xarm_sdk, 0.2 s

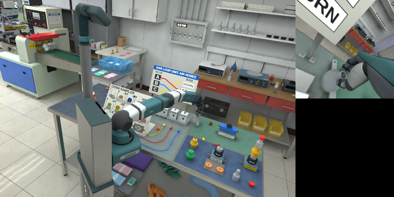R 852 131 926, 2 -7 -100, 97 24 0, 20, tips 15 27 124, 24 62 126, 6 61 125. Base. Camera -339 -770 1786, 52 72 -47, 84 -54 9
arm.set_servo_cartesian([852.0, 131.4, 926.3, -180.0, 4.2, 104.1])
arm.set_gripper_position(176)
arm.move_thumb(15.5, 26.7, 124.4)
arm.move_index(24.0, 62.3, 125.6)
arm.move_middle(6.2, 60.9, 125.4)
base.move(0.0, 0.0, 0.0)

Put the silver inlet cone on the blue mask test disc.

arm.set_servo_cartesian([852.1, 131.8, 926.6, -180.1, 4.5, 104.7])
arm.set_gripper_position(43)
arm.move_thumb(15.4, 31.6, 123.9)
arm.move_index(23.5, 59.9, 125.1)
arm.move_middle(6.2, 58.7, 124.7)
